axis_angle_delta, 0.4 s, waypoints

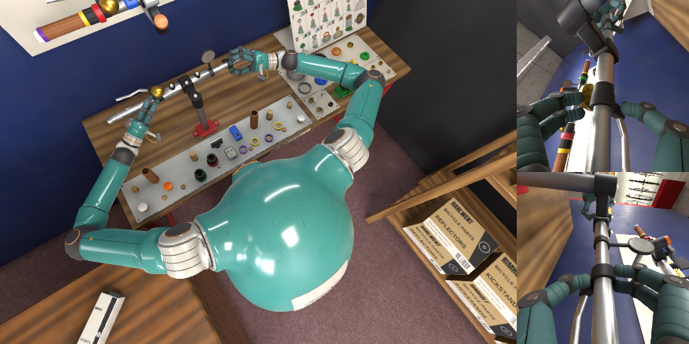R 568 -165 182, 41 91 7, -14 -1 99, 25, tips 0 -22 129, 12 21 130, -12 19 130. L 568 118 184, 41 -84 37, 63 -3 -78, 45, tips 0 32 130, 12 -31 131, -12 -31 131. Base. Camera -67 134 932, 28 -21 -94, -54 -84 3

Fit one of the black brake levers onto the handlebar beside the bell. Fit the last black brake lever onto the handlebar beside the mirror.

right position: 0.0 2.5 0.2; rotation: -0.01 -1.00 -0.01 17.6; gripper: 1.0; thumb: 0.0 1.2 -0.6; index: 0.0 -1.3 -0.7; middle: 0.0 -1.1 -0.5
left position: 0.0 0.0 0.0; gripper: 4.6; thumb: 0.0 0.0 0.0; index: 0.0 -0.1 0.0; middle: 0.0 0.0 0.0
base: 0.0 0.0 0.0
